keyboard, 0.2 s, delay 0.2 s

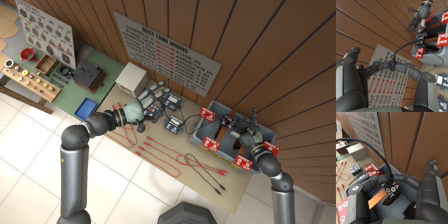R 304 881 208, -31 41 86, 93 -3 35, 5, tips 0 -14 128, 23 84 143, 0 9 130, -23 84 143. L -18 683 215, 90 26 35, -2 83 -56, 6, tips 0 14 129, 23 -77 145, 0 -9 131, -23 -77 146. Base. Camera 1969, -1 96 27, 100 1 0

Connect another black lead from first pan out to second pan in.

R> d1 f28 w1 j1 x5 thumb 0 6 -5 middle 0 -7 -10 L> x6
